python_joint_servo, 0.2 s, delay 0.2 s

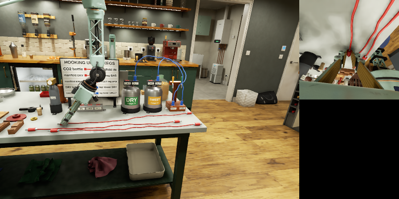R joints -40 60 120 37 35 -1, 313 393 29, -57 -4 -82, 7 -100 0, 19. Torso joints 225. Camera 613 -580 497, 18 93 -33, 98 -18 5
arm.servo_j([-0.704, 1.051, 2.101, 0.652, 0.605, -0.017])
arm.gripper.move(0.019)
torso.move(0.225)

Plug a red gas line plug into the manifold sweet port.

arm.servo_j([-0.702, 1.041, 2.106, 0.646, 0.608, -0.013])
arm.gripper.move(0.000)
